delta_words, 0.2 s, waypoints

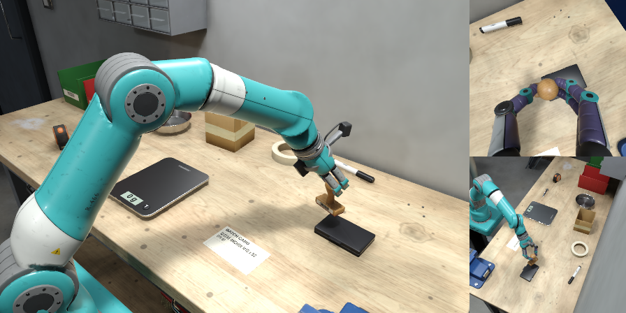R 207 438 635, 51 82 27, 46 1 -89, 23, tips 0 -20 122, 10 16 123, -10 18 123. Camera 560, 0 51 86, 100 -1 0

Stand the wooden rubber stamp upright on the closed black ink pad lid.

R right 28 down 8 near 25 cw 2 tipright 1 close 14t500512496i500492497m500492498
